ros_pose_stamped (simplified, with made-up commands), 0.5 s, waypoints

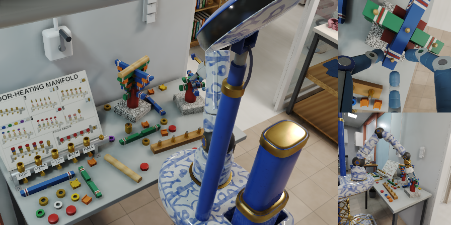R 473 -314 910, 33 -6 -94, -32 -94 -6, 37, tips 0 -27 147, 23 13 147, -23 13 146. Base. Camera -528 791 1964, 56 -52 -64, -62 -78 9
pose: {position: {x: 0.4727, y: -0.3143, z: 0.9101}, orientation: {x: 0.971, y: -0.167, z: 0.169, w: 0.001}}
gripper: {position: 0.0375}
thumb: {thumb_x: 0.0000, thumb_y: -0.0270, thumb_z: 0.1471}
index: {index_x: 0.0228, index_y: 0.0132, index_z: 0.1466}
middle: {middle_x: -0.0233, middle_y: 0.0133, middle_z: 0.1464}
base: {forward: 0.0000, left: 0.0000, turn_left: 0.000}

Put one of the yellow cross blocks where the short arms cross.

pose: {position: {x: 0.4957, y: -0.2889, z: 0.9636}, orientation: {x: 0.966, y: -0.199, z: 0.162, w: -0.008}}
gripper: {position: 0.0441}
thumb: {thumb_x: 0.0000, thumb_y: -0.0309, thumb_z: 0.1461}
index: {index_x: 0.0269, index_y: 0.0152, index_z: 0.1466}
middle: {middle_x: -0.0275, middle_y: 0.0154, middle_z: 0.1464}
